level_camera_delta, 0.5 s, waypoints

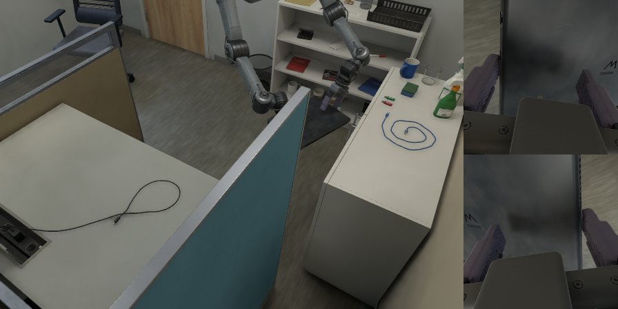R 264 1094 1247, 33 91 24, -74 41 -53, 94. L 479 1093 1399, -33 92 -22, -74 -40 -54, 94. Base. Camera 1953, -1 71 70, 100 1 0

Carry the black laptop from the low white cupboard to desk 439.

R515496506504498494500 L481493484494501506500 B535441429
